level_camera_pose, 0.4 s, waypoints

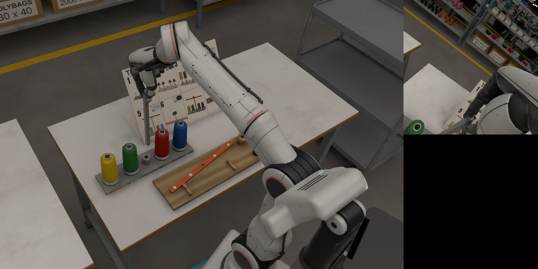R -109 775 854, 0 100 0, -59 0 81, 0, tips 21 49 176, 23 76 178, 9 64 89, -14 61 79, -31 60 72. Base. Camera 1890, 6 74 67, 100 -8 0
R473694464500600500441500581000t500500500i500500500m500500500r500500500l500500500 B500500500

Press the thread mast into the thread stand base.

R472706464499600500442499581000t507528490i506472487r500500499l501500500
